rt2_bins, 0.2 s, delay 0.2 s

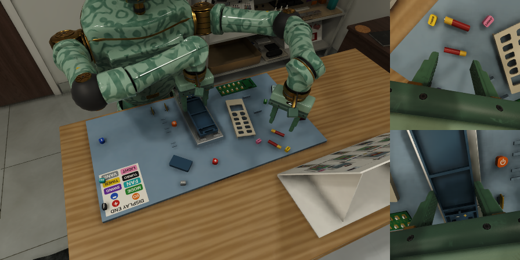R 443 76 859, 0 1 -100, -5 -100 -1, 61. L 638 286 868, 0 0 -100, -84 -55 0, 54. Base. Camera 989 -180 1468, -57 27 -78, 42 91 0

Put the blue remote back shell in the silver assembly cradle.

0 128 128 125 128 128 128 137 128 128 128 128 128 128 131 128 128 128
